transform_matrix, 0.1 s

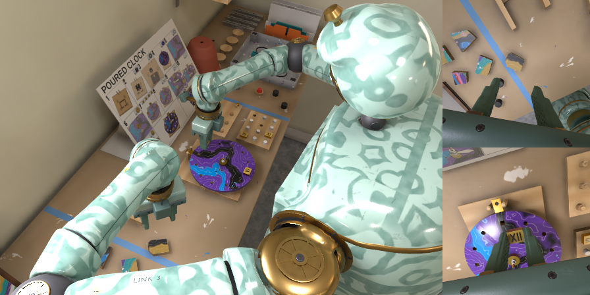R 447 -142 86, -1 -1 -100, 18 -98 1, 23. L 364 172 157, 1 0 -100, -56 -83 -1, 50. Base. Camera 79 463 867, 31 -59 -75, -84 -54 9
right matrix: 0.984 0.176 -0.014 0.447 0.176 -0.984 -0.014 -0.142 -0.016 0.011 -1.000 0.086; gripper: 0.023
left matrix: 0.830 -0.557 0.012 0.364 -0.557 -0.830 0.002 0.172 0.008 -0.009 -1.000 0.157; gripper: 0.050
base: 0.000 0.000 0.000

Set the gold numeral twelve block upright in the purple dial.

right matrix: 0.984 0.177 -0.006 0.454 0.177 -0.984 -0.007 -0.120 -0.007 0.006 -1.000 0.073; gripper: 0.015
left matrix: 0.830 -0.557 0.012 0.364 -0.557 -0.830 0.002 0.172 0.009 -0.008 -1.000 0.157
